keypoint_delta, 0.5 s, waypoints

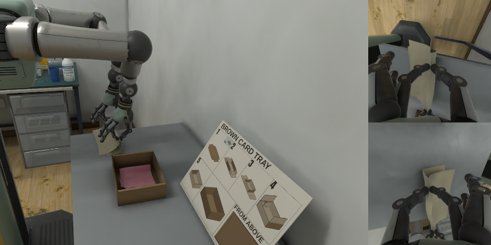R -250 603 1002, -19 98 -9, -87 -21 -44, 0, tips 0 -10 145, 23 78 145, 0 6 147, -23 78 145. L -338 604 1167, -18 98 -8, 88 20 44, 0, tips 0 11 145, 23 -77 145, 0 -6 147, -23 -78 145. Base. Camera 670, 3 45 89, 100 -8 0

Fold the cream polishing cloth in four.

R533525515479495491480492491t500508497i500500500m500488494r500500500 L532524515482497492475491488t500492497i500500500m500512494r500499500
